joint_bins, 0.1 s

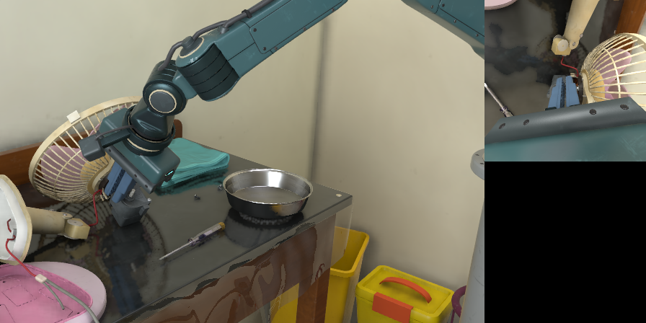R joints -17 59 70 37 30 -65, 648 36 70, 37 -44 -82, 72 -42 55, 5. Camera 536 856 426, -8 -93 -35, -100 7 4

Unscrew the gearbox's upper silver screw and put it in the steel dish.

129 128 127 128 129 160 16
